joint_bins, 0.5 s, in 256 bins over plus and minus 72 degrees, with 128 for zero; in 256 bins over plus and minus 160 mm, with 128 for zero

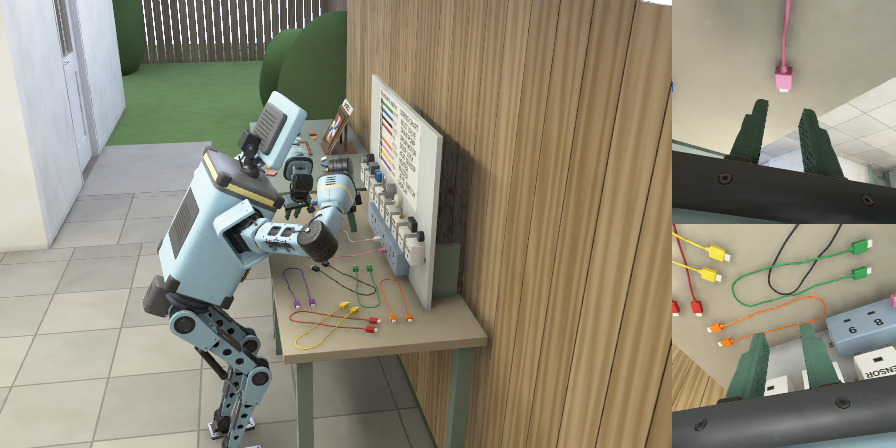R joints 147 66 -80 122 -73 110 -105, 405 -322 252, 20 -6 -98, 30 95 1, 30. L joints 143 32 -111 132 -72 100 16, 331 215 80, -10 49 -86, -98 -21 0, 30. Torso joints 375. Base. Camera -300 -2218 1160, 29 87 -41, 95 -32 0

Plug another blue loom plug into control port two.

128 128 128 128 128 128 128 69 129 131 128 128 126 129 122 69 128 128 128 128
